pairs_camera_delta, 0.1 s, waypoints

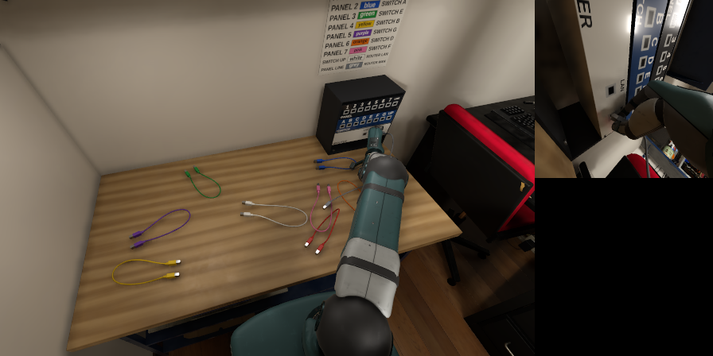R 474 -191 1056, 61 -34 72, -16 -94 -31, 1, tips 16 36 124, 16 57 126, 6 46 62. Base. Head -15 49. Camera 1562, 0 -66 -75

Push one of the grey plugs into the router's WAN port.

position x=-2 y=+1 z=+4 rotation rx=-0.3 ry=-0.2 rz=+0.2 grip=-1 thumb thumb_x=+1 thumb_y=+9 thumb_z=-3 index index_x=+2 index_y=-11 index_z=-4 middle middle_x=+0 middle_y=+0 middle_z=+1 | base forward=+0 left=+0 turn_left=+0.0
